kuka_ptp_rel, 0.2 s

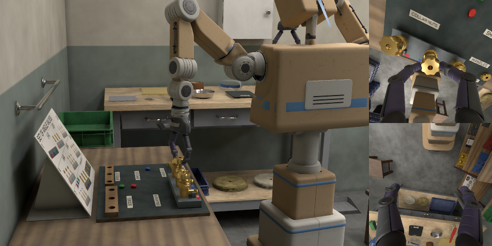R joints 155 -13 -146 64 -62 85 63, 393 -113 452, 0 0 -100, 0 100 0, 126, tips 0 -74 146, 0 74 147. L joints -1 136 -118 133 21 7 -92, -68 534 137, 0 0 -100, 96 29 0, 34, tips 0 25 145, 0 -25 146. Torso joints 517. Base. Camera -1484 967 609, 93 -29 -23, -30 -95 1

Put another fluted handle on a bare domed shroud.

L: PTP_REL {A1 0.40, A2 -1.05, A3 0.04, A4 -0.33, A5 -0.05, A6 -0.82, A7 0.11}
L: GRIP(19.0)
